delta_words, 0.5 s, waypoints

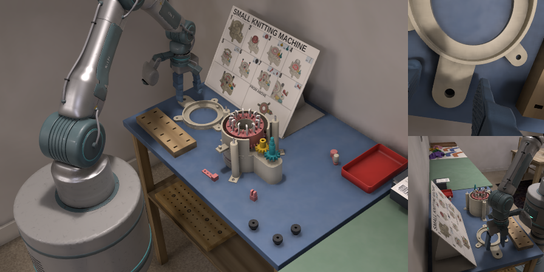R -167 1114 1583, -10 99 -7, -82 -12 -56, 62. Base. Camera 1160, -5 63 77, 100 8 0

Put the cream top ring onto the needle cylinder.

R right 2 down 33 away 1 B500500500
